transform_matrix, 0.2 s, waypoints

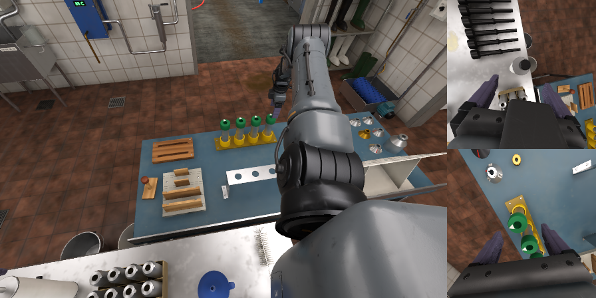R 7 -857 247, 0 0 -100, -6 100 0, 80. L 667 -2 425, 40 -14 -90, -7 -99 12, 94. Base. Head -83 54. Camera 169 -73 936, 7 -59 -80, -99 -12 0
right matrix: -0.998 -0.062 0.004 0.007 -0.062 0.998 -0.002 -0.857 -0.004 -0.002 -1.000 0.247; gripper: 0.080
left matrix: 0.913 -0.074 0.401 0.667 -0.017 -0.989 -0.143 -0.002 0.407 0.124 -0.905 0.425; gripper: 0.094
base: 0.000 0.000 0.000
head: -1.447 0.935

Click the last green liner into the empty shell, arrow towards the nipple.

right matrix: -0.998 -0.064 -0.003 0.011 -0.064 0.998 -0.003 -0.782 0.003 -0.003 -1.000 0.287
left matrix: 0.919 -0.071 0.387 0.667 -0.018 -0.990 -0.140 -0.001 0.393 0.122 -0.911 0.425
base: 0.000 0.000 0.001
